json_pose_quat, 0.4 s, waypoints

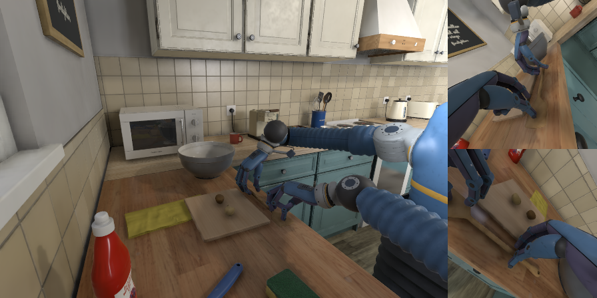R 589 -381 28, -4 -5 -100, 100 3 -4, 26, tips 15 21 144, 23 62 142, 6 62 142, -10 63 137. L 588 -214 29, 24 -43 -87, -43 75 -49, 26, tips 15 -23 144, 24 -64 142, 6 -64 142, -8 -32 71. Camera 961 269 416, -35 -89 -29, -93 37 -1
{"right": {"position": [0.589, -0.381, 0.028], "rotation": [0.003, 0.694, 0.719, -0.029], "gripper": 0.026, "thumb": [0.015, 0.021, 0.144], "index": [0.023, 0.062, 0.142], "middle": [0.006, 0.062, 0.142], "ring": [-0.010, 0.063, 0.137]}, "left": {"position": [0.588, -0.214, 0.029], "rotation": [0.064, -0.248, 0.934, -0.247], "gripper": 0.026, "thumb": [0.015, -0.023, 0.144], "index": [0.024, -0.064, 0.142], "middle": [0.006, -0.064, 0.142], "ring": [-0.008, -0.032, 0.071]}}

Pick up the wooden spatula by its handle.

{"right": {"position": [0.589, -0.382, 0.025], "rotation": [0.002, 0.691, 0.722, -0.029], "middle": [0.006, 0.061, 0.142]}, "left": {"position": [0.589, -0.216, 0.023], "rotation": [0.063, -0.242, 0.935, -0.252], "gripper": 0.035, "thumb": [0.015, -0.013, 0.145], "index": [0.023, -0.064, 0.142]}}
